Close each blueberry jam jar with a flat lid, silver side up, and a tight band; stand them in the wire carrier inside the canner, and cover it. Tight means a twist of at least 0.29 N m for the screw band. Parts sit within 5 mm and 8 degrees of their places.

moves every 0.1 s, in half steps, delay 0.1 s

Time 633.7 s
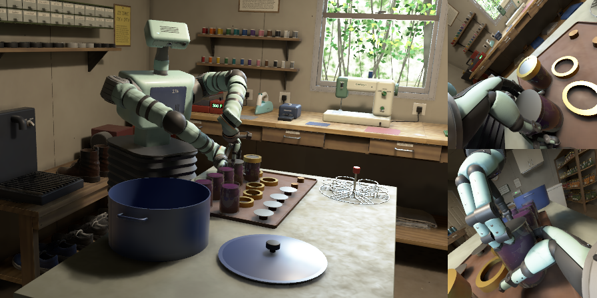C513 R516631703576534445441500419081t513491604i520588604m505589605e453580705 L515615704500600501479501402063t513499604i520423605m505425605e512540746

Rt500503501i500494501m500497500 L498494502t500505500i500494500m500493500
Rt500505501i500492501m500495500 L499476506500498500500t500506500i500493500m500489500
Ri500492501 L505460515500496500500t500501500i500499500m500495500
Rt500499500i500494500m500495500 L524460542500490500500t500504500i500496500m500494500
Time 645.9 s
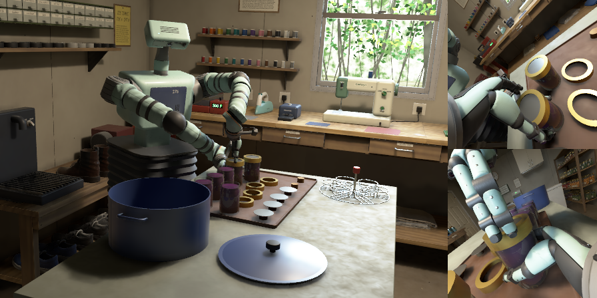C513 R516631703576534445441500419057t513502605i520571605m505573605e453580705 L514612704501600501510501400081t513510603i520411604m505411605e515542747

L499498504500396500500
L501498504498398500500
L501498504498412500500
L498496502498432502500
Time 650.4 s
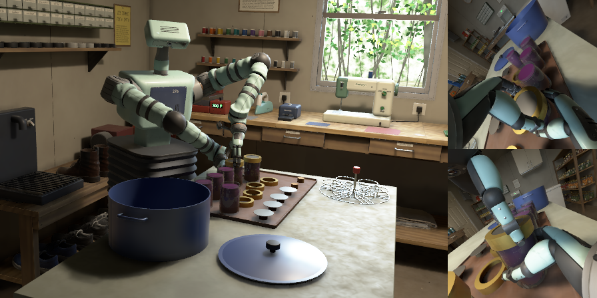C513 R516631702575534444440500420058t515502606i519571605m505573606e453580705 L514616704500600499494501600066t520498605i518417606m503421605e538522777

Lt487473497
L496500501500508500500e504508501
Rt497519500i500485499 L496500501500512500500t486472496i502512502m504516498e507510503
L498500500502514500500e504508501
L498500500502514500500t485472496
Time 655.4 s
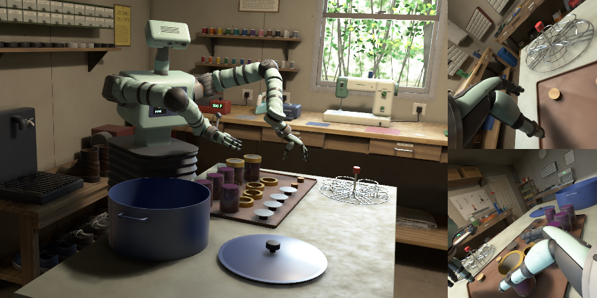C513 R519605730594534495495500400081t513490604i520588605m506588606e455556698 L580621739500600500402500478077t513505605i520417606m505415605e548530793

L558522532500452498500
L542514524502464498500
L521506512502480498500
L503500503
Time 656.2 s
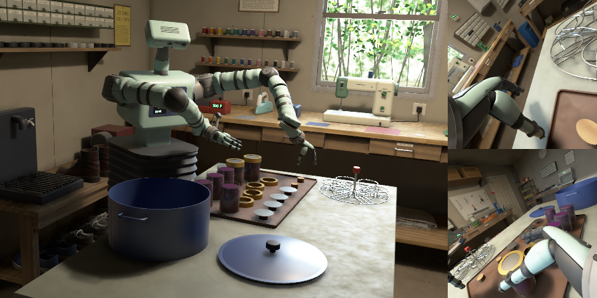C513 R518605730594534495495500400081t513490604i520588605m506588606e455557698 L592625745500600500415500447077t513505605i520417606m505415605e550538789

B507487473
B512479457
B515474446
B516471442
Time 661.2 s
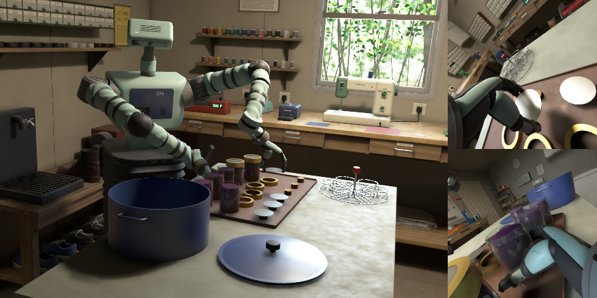C513 R506631682589534470468500405081t513490604i520588605m506588606e424580684 L546615682500600499402500479060t512497604i520425605m505425605e533527737

R498496500 L373468501500514502500
L376470503500514502500t500499500
L392474503502514502500i500501500
L413478503502510502500
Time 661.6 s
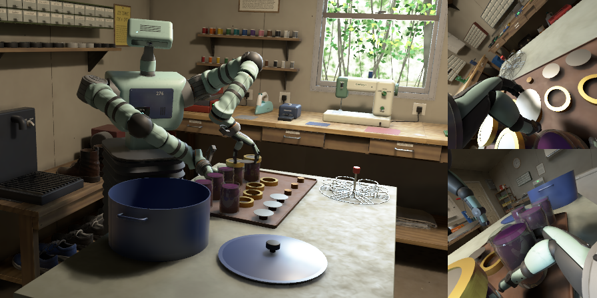C513 R507631682589534470468500405081t513490604i520588605m506588606e424580684 L520609682501600499400501490061t513498604i520425605m505424605e525520732

L439484501500506502500
L464488502500504500500
L482494502
hold
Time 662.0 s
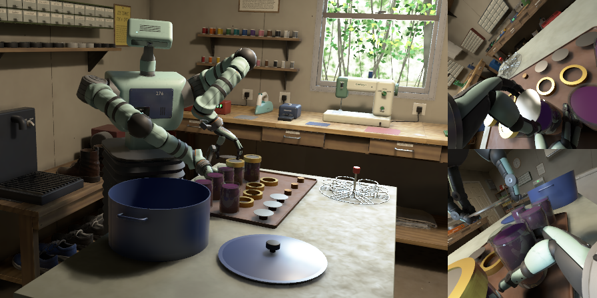C513 R507631682589534470468500405081t513490604i520588605m506588606e424580684 L506605682501600499400501496061t513498604i520425605m505424605e519517728

L496496501500500502500
hold
hold
L497516503
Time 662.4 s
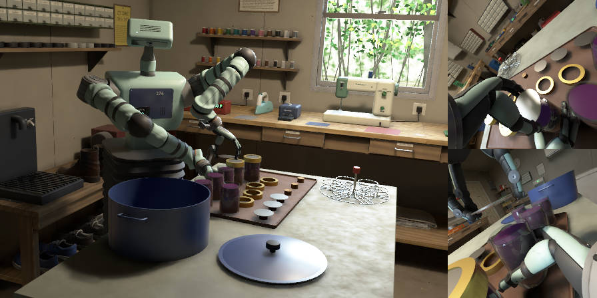C513 R507631682589534470468500405081t513490604i520588605m506588606e424580684 L505605682500600500400500496061t513498604i520425605m505424605e519517728

L495536503
L497538503
L498530502t500499500
L498520502i500501500
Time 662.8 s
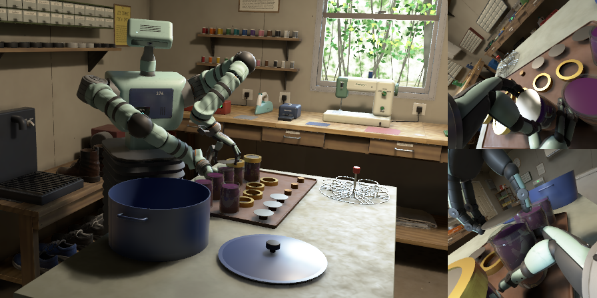C513 R507631682589534470468500405081t513490604i520588605m506588606e424580684 L505612683500600500400500496061t513498604i520425605m505424605e519521725

Rm500501499 L497510503t500501500i500499500
L496504501t500502500i500499500m500499500
Lt500503500i500498500m500498500
Lt500503500i500497500m500497500
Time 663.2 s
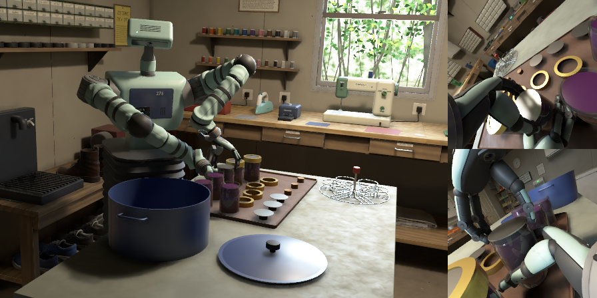C513 R507631682589534470468500405081t513490604i520588605m506588605e424580684 L505615683500600500400500496063t513499604i520423605m505423605e519524724

Rt500502501i500495501m500497500 L496492501t500506500i500493500m500494500
Rt500504501i500493501m500495500 L498472502t500506500i500492500m500493500
Rt500505501i500493500m500494500 L506452507500496500500t500501500i500499500m500499500
Rt500501500i500495500m500495500 L530448524500478500500t500504500i499497500m500496500
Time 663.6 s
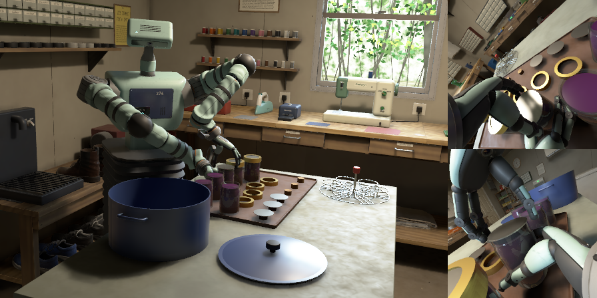C513 R507631682589534470468500405081t513491604i520584605m506586605e424580684 L505613683500600500400500496075t513505604i521416605m505418606e519522725

Ri500496500m500495500 L559456544500458500500t500505499i499497500m500494500
Ri500494500m500495500 L583486560502444500500
Rm500495500 L597518567502436500500i500497499
Ri500501500m500495500 L599532570502432498500
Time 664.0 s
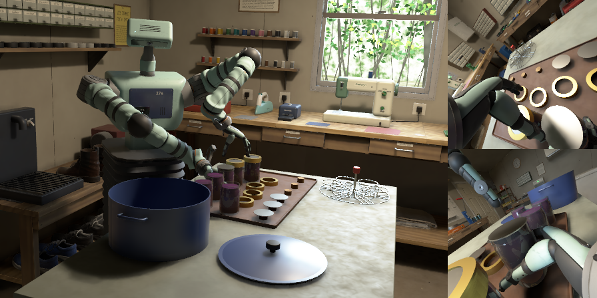C513 R507631682589534470468500405074t513491604i520577605m505579605e424580684 L517605692499600500405499468081t513509604i520412605m505412606e526518735

Rm500495500 L597536571502432498500
Rm500495500 L595542569502434498500
Rt500504501i500498500m500499500 L588550565500440498500
Rt500507502i499496500m500499500 L566560549500454498500
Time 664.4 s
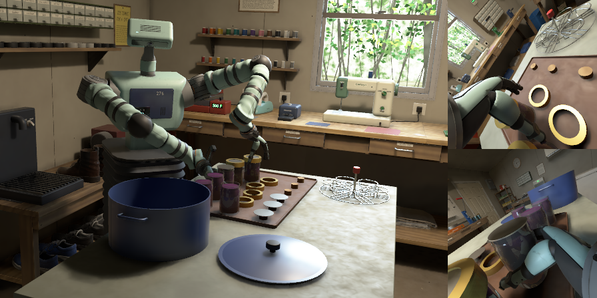C513 R507631681589534470468500405071t513492604i520578605m505575605e424580684 L539614707500600500434500425081t513510603i520411604m505411606e537525745

L540564532500470498500
Ri500498500m500498500 L518550517500486498500
Rm500497500 L503530505
L498512500
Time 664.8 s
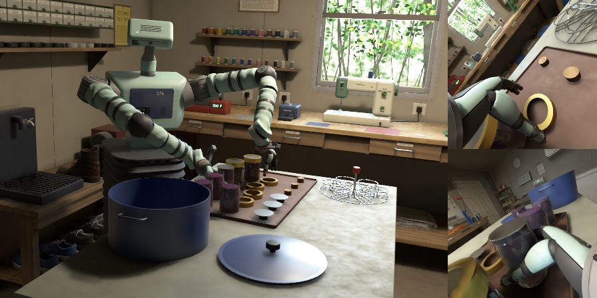C513 R507631682589534471468500405067t513496605i520575605m505576605e424580684 L550628715500600500454500411081t513510603i520411604m505411606e542535748

L496502501
hold
hold
hold
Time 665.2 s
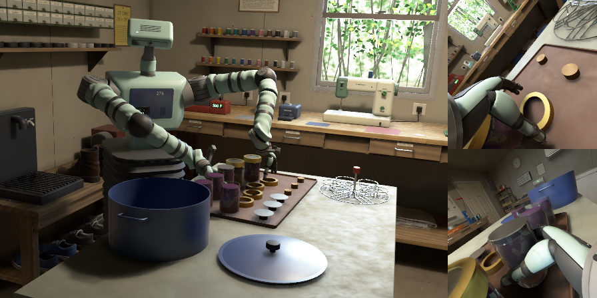C513 R507631682589534470468500405067t513496605i520575605m506575605e424580684 L550630715500600500454500411081t513510603i520411604m505411606e542537747

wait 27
Rt500506501i499498501m500496500 L498512500t500496501i500505501m500503499
Rt501515501i499493500m500492499 L498528500t500493502i500506502m500501500
Rt501525501i499488500m500487498 L498528502t500486503i500508502m500504501
Rt501527500i499486500m499485498 L496520501500500500500t500496500i500504500m500503500
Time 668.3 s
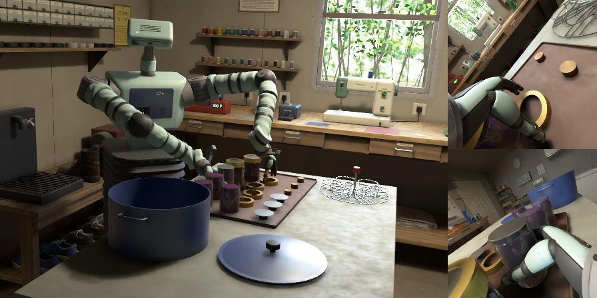C513 R507631682589534470468500405064t513498605i520575606m506575605e424580684 L550634715500600500454500411081t513507604i520414605m505413605e542539746

Rt501525498i499486499m499484497 L496508501t500497500i500504500m500504500
Rm499484497 Lt500505499i500498500m500504500
Ri499486499m500483497 Lm500505500
hold
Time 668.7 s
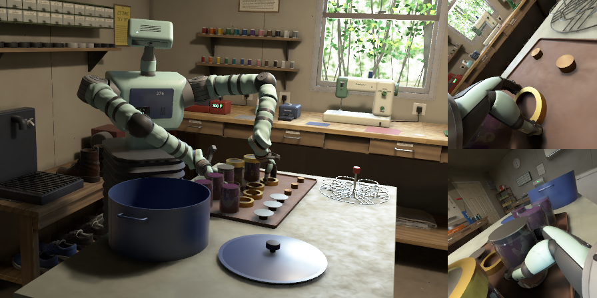C513 R507631682589534470468500405056t514504605i520572605m505573605e424580684 L550637714500600500454500411073t513502605i520418606m505417605e542541745

Li500499500m500504500
Lm500505500
Li500499500
Lm501500500
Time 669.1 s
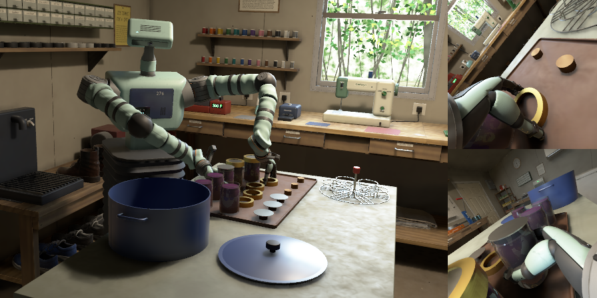C513 R507631681589534470468500405056t514504605i520571605m506573605e424580684 L550637714500600500454500411075t513506605i520415606m505422606e542541745

Lt500489502i500504501m500503500
Lt501477502i499510502m500509499
Lt501470501i499514502m500514498
Rt500522500m499485497 L498494502m500516498
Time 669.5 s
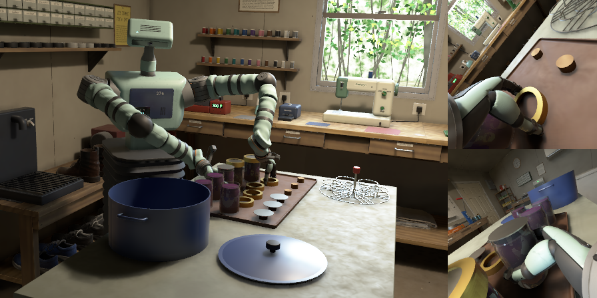C513 R507631681589534470468500405056t514504605i520571605m506573605e424580684 L550637714500600500454500411067t513500606i520419607m505422605e542541745

L498474502m500517497
L498448500
L496418501
L496396501t499475500e501452534
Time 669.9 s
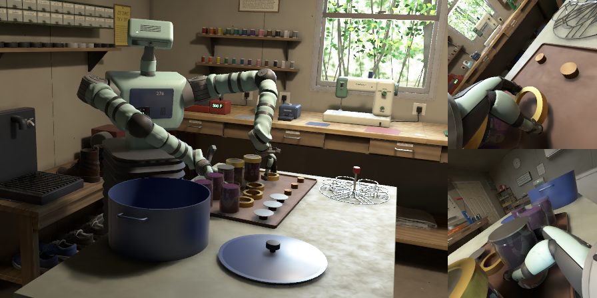C513 R507631681589534470468500405056t513503605i520571605m505573605e424580684 L550629714500600500454500411066t514500606i520420607m505422605e542537747

L498384500e498448537
L496380499502496500500e490444531
L477388487502478500500
L455410471502458500500
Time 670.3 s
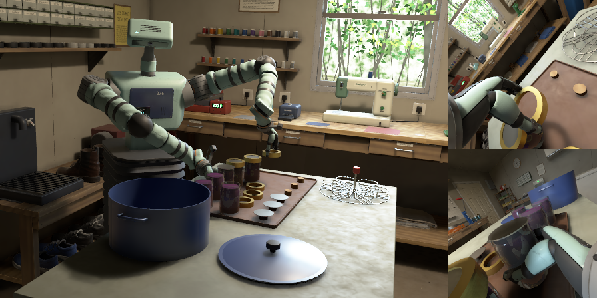C513 R507631682589534470468500405056t513503605i519571605m505573605e424580684 L549604714500600499458500409066t513500606i520420607m505422605e541525756

L438454458502442500500
L428494450500430502500
L423516449500426502500
L424524451500426500500
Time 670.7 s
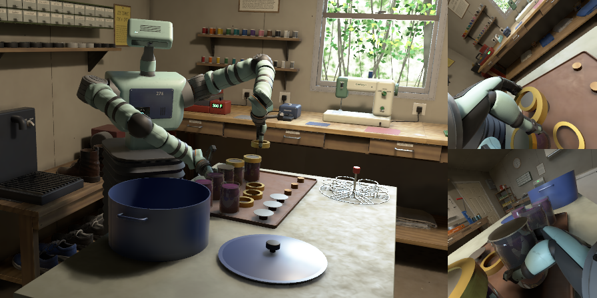C513 R507631682589534471469500405057t513503605i520571605m505573605e424580684 L536597704500600500503500400066t513500606i520420607m505422605e537523748

L424524451500426500500
L424524451498426500500
L424524451498426500500
L426524453498426502500
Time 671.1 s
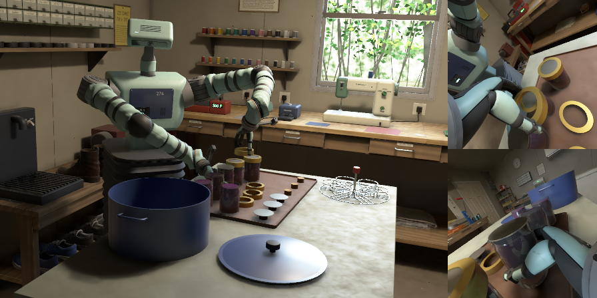C513 R507631682589534470468500405057t513503605i519571605m505573605e424580684 L520603693501600501556500417066t513500606i520420607m505422605e537534740

L433520457498434502500
Rt500523499i500488500 L445516465498448502500
L462510478498464502500
L475504489498478502500
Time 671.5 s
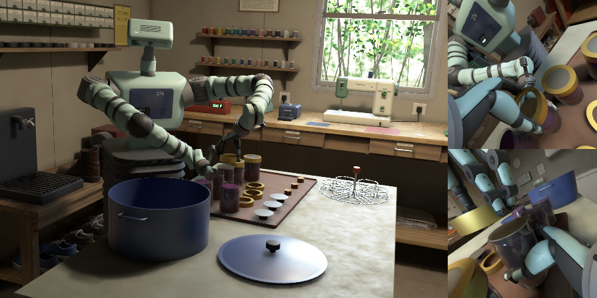C513 R507631682589534470468500405056t513503605i520572605m505573605e424580684 L507607684500600501586500449066t513500606i520420607m505422605e538542737

L487502495498490500500
hold
hold
hold
hold
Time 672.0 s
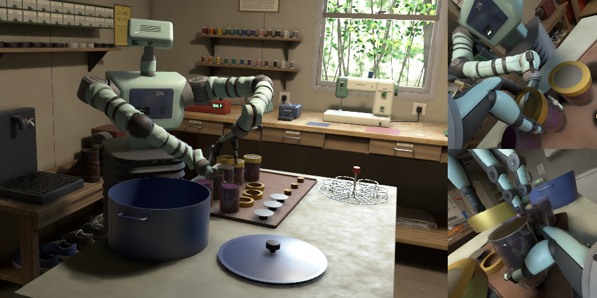C513 R507631682589534470468500405056t513503605i520572605m505573605e424580684 L505608683500600500589500455066t513500606i520420607m505422605e538544737

hold
L496510499
L495524497e493512487
L498522498e494508489
L498514500
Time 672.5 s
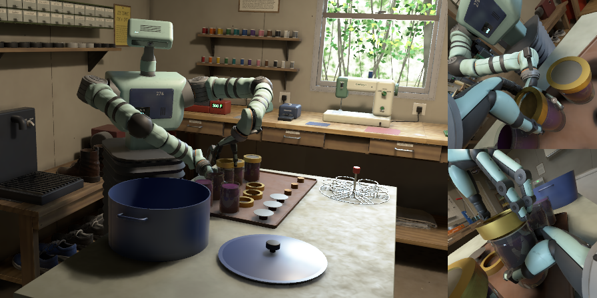C513 R507631682589534470468500405056t513503605i520572605m505573605e424580684 L505612682500600500589500455066t513500606i520420607m505422605e537545736

L497510503
L497508503500504500500
L496504501500526500500
L496500501500554498500t499476499i500509501m500517498
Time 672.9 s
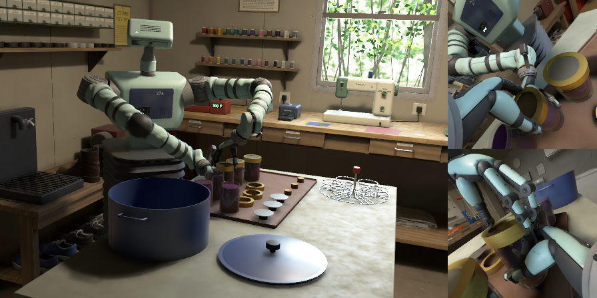C513 R507631682589534470468500405056t513503605i520572605m505573605e424580684 L505615682499600500587501451066t513500606i520420607m505422605e537547735

L496498501500580498500
L496500501500600500500
L497498503500606498500
L497498503500608498500
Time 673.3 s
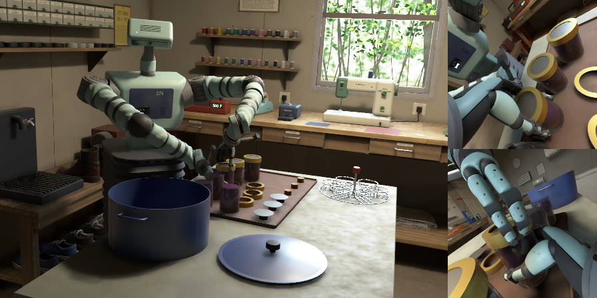C513 R507631682589534470468500405056t513503605i520572605m505573605e424580684 L505615682499600500540501409066t512500605i520420607m505422605e528544725

L497498503500608498500
L498498502498608498500
L498498502500608498500
L498498502500608498500
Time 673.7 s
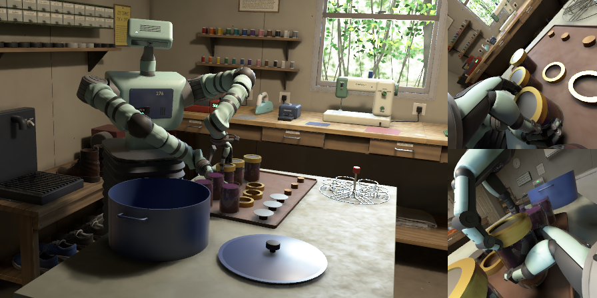C513 R507631682589534470468500405056t513503605i520572605m505573605e424580684 L505615683500600500460500408066t512500605i520421607m505422605e519536719

L498498502498608498500
L498498502498606500500t501476500
L500498502500606500500
L500498502500606500500
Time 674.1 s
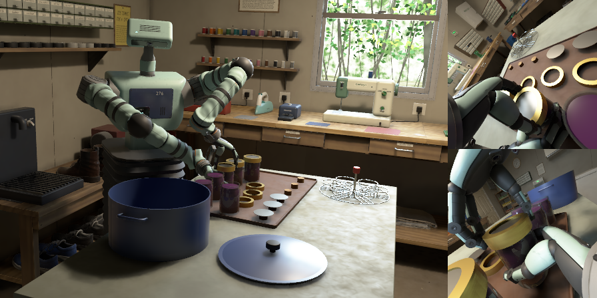C513 R507631682589534470468500405056t513503605i520572605m505573605e424580684 L505615683500600500405500468066t511500605i520421607m505422605e516526721

L500498502500606500500
L500498500500604500500
L500498500500604500500
L500498500498604502500
